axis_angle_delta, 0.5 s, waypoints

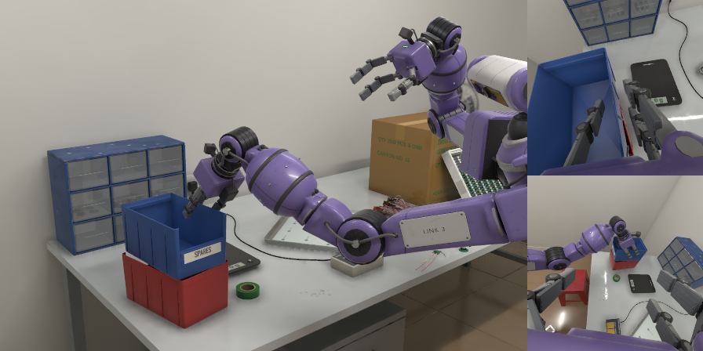R 413 -240 515, 71 42 -57, 53 -85 4, 128. L 835 -138 234, 50 -40 -76, -64 -77 -2, 42. Camera 508 1139 687, 12 -96 -27, -99 -12 0

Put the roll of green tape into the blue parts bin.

right position: 8.3 -4.3 -15.5; rotation: -0.50 0.67 -0.55 5.2; gripper: 8.2
left position: -9.1 10.6 8.8; rotation: 0.18 -0.52 -0.83 11.0
